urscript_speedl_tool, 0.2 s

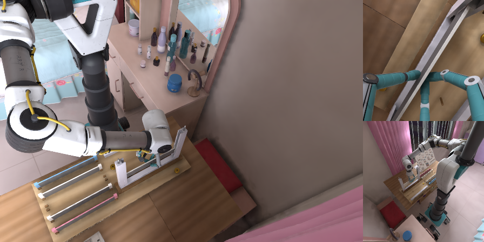R 20 991 431, -1 100 -4, -56 3 83, 5, tips 0 -11 199, 5 6 198, -5 6 198. Base. Camera 1109, 13 83 54, 99 -15 0

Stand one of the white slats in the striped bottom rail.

speedl(in_tool([-0.003, 0.005, 0.123, 0.00, 0.00, 0.00]), a=5)
rq_move(255)
set_thumb([0.000, 0.000, 0.000])
set_index([0.000, 0.000, 0.000])
set_middle([0.000, 0.000, 0.000])
set_base([0.000, 0.000, 0.00])
